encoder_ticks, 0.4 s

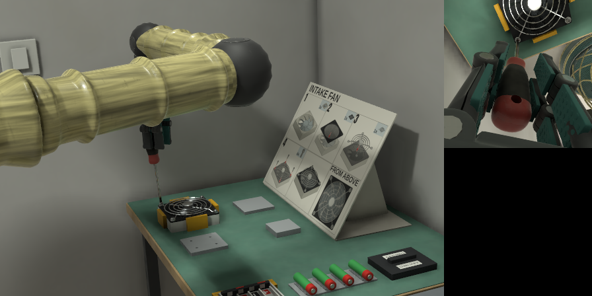R joints 90 3 90 84 -89 -90 -43, 703 255 197, 0 0 -100, -83 -56 0, 31. Torso joints 676. Base. Camera -109 -1119 631, 57 78 -28, 80 -60 -6
3076,2085,3074,3005,1030,1024,1554,31,676,0,0,2048

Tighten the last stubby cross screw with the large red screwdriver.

3073,2087,3078,3011,1028,1021,2091,0,674,0,0,2048
